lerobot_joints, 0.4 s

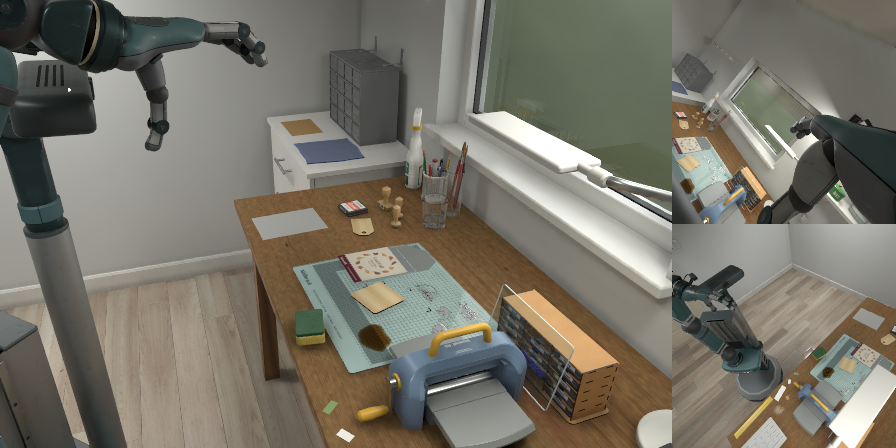R joints -70 -18 49 83 2, 142 275 665, 14 46 -88, 33 82 48, 96, tips 15 -32 111, 21 123 114, 4 124 114. Torso joints 415. Camera 559 -225 851, -40 78 -47, 89 45 -1
{"j1.pos": -70.2, "j2.pos": -17.5, "j3.pos": 49.3, "j4.pos": 82.8, "j5.pos": 2.3, "grip.pos": 100, "thumb_x.pos": 14.8, "thumb_y.pos": -31.9, "thumb_z.pos": 110.6, "index_x.pos": 21.2, "index_y.pos": 122.6, "index_z.pos": 113.6, "middle_x.pos": 3.9, "middle_y.pos": 123.8, "middle_z.pos": 114.4, "t1.pos": 414.5}

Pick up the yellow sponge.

{"j1.pos": -65.6, "j2.pos": -15.3, "j3.pos": 56.6, "j4.pos": 75.9, "j5.pos": -4.9, "grip.pos": 100, "thumb_x.pos": 14.9, "thumb_y.pos": -18.9, "thumb_z.pos": 118.4, "index_x.pos": 21.2, "index_y.pos": 109.0, "index_z.pos": 121.0, "middle_x.pos": 3.9, "middle_y.pos": 114.3, "middle_z.pos": 119.4, "t1.pos": 414.5}
